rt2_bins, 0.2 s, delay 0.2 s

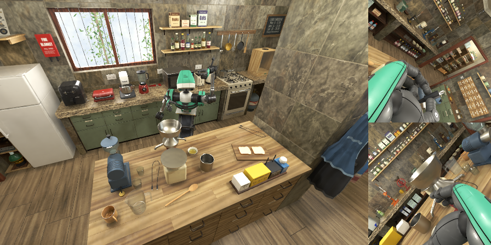R 458 -57 346, 44 89 -10, 90 -44 3, 96, tips 15 -12 123, 21 106 124, 4 106 125, -13 107 122, -28 104 102. L 479 168 715, 42 -91 2, -90 -41 16, 0, tips 18 -35 106, 19 -56 108, 6 -46 62, -10 -43 55, -22 -42 51. Base. Camera 1841 269 1155, -80 -13 -58, -16 99 0

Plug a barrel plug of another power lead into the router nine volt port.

0 128 128 128 128 128 128 0 128 128 128 128 128 128 128 128 128 128 128 128 128 128 128 113 135 129 124 133 127 255 128 128 128 128 128 128 128 128 128 128 128 128 128 128 128 128 128 128
